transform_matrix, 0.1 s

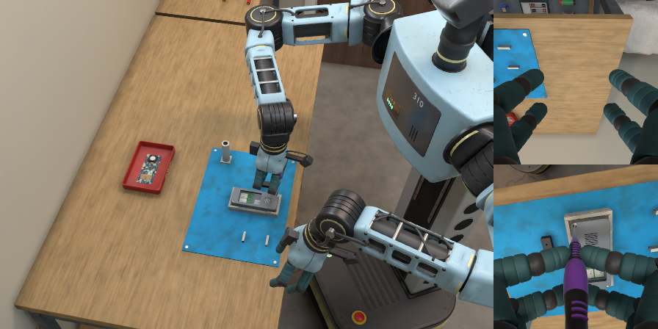R 410 -40 77, 1 0 -100, 60 80 1, 3, tips 18 -10 107, 19 9 107, -19 5 109, -19 -5 109. L 479 233 177, 31 -17 -94, 49 87 0, 58, tips 19 37 131, 19 -36 131, -19 -37 131, -19 36 131. Base. Camera 707 680 1135, -19 -59 -79, -95 31 0
right matrix: -0.799 0.601 0.012 0.410 0.601 0.799 0.002 -0.040 -0.008 0.009 -1.000 0.077; gripper: 0.003; thumb: 0.018 -0.010 0.107; index: 0.019 0.009 0.107; middle: -0.019 0.005 0.109; ring: -0.019 -0.005 0.109
left matrix: -0.817 0.488 0.306 0.479 0.458 0.873 -0.169 0.233 -0.350 0.002 -0.937 0.177; gripper: 0.058; thumb: 0.019 0.037 0.131; index: 0.019 -0.036 0.131; middle: -0.019 -0.037 0.131; ring: -0.019 0.036 0.131
base: 0.000 0.000 0.000

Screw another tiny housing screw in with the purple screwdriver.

right matrix: -0.274 0.962 0.016 0.400 0.962 0.274 -0.012 -0.046 -0.016 0.012 -1.000 0.074; gripper: 0.000; thumb: 0.017 0.000 0.099; index: 0.027 -0.006 0.094; middle: -0.019 -0.013 0.092; ring: -0.019 0.013 0.092
left matrix: -0.817 0.488 0.306 0.479 0.458 0.873 -0.169 0.233 -0.349 0.003 -0.937 0.177; thumb: 0.019 0.037 0.132; index: 0.019 -0.037 0.131; ring: -0.019 0.037 0.131
